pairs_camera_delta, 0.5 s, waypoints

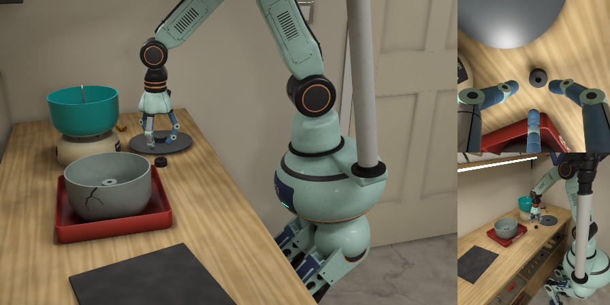R -204 -33 1404, -3 92 38, 73 28 -62, 48, tips 0 -32 147, 28 16 147, -28 16 147. Base. Camera 585, 0 -92 -38

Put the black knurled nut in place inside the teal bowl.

position x=+6 y=+29 z=+10 rotation rx=+0.0 ry=-8.0 rz=-5.0 grip=-1 thumb thumb_x=+0 thumb_y=+0 thumb_z=+0 index index_x=+0 index_y=+0 index_z=+0 middle middle_x=+0 middle_y=+0 middle_z=+0 | base forward=+0 left=+0 turn_left=+0.0
